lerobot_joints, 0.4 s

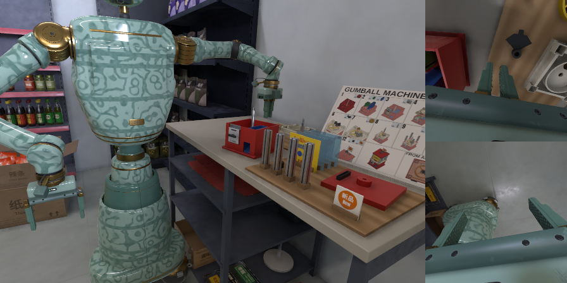R joints 33 54 -64 104 73 -84 73, 359 -293 706, 0 0 -100, 0 -100 0, 110. L joints 74 104 -83 109 117 -88 33, 299 552 941, -1 -1 -100, -5 100 -1, 13. Torso joints 328. Base. Camera 1113 -237 1143, -82 50 -29, 52 86 3
{"right_j1.pos": 33.1, "right_j2.pos": 53.7, "right_j3.pos": -64.4, "right_j4.pos": 103.5, "right_j5.pos": 72.6, "right_j6.pos": -84.0, "right_j7.pos": 72.7, "right_grip.pos": 100, "left_j1.pos": 73.8, "left_j2.pos": 104.3, "left_j3.pos": -82.5, "left_j4.pos": 109.2, "left_j5.pos": 116.9, "left_j6.pos": -88.0, "left_j7.pos": 33.5, "left_grip.pos": 12, "t1.pos": 328.0, "forward.pos": 0.0, "left.pos": 0.0, "turn_left.pos": 0.0}

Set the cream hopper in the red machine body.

{"right_j1.pos": 33.1, "right_j2.pos": 53.7, "right_j3.pos": -64.4, "right_j4.pos": 103.5, "right_j5.pos": 72.6, "right_j6.pos": -84.0, "right_j7.pos": 72.8, "right_grip.pos": 100, "left_j1.pos": 72.6, "left_j2.pos": 99.5, "left_j3.pos": -84.9, "left_j4.pos": 86.3, "left_j5.pos": 120.0, "left_j6.pos": -84.5, "left_j7.pos": 9.4, "left_grip.pos": 12, "t1.pos": 328.0, "forward.pos": 0.0, "left.pos": 0.0, "turn_left.pos": 0.0}
